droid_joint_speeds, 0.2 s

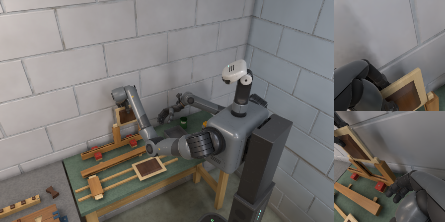R joints 21 33 -24 111 64 -65 62, 554 -27 184, -29 81 -51, 93 11 -35, 62, tips 17 7 124, 27 86 124, 6 86 125, -16 86 121. L joints 52 13 -1 78 32 -91 5, 710 138 274, -10 -22 -97, -94 34 2, 6, tips 17 -34 124, 24 -57 126, 6 -56 124, -13 -55 120. Torso joints 718. Base. Camera -376 874 1180, 58 -58 -58, -71 -71 0

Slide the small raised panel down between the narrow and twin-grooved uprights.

[0.00, 0.00, 0.00, 0.00, 0.00, 0.00, 0.00, 0.35, 0.000, 0.000, 0.000, 0.000, 0.000, 0.000, 0.000, 0.000, 0.000, 0.000, 0.000, 0.000, -0.11, -0.03, -0.03, 0.00, -0.02, 0.11, -0.04, 1.00, 0.000, 0.000, 0.000, 0.000, 0.000, 0.000, 0.000, 0.000, 0.000, 0.000, 0.000, 0.000, 0.000, 0.000, 0.000, 0.00]
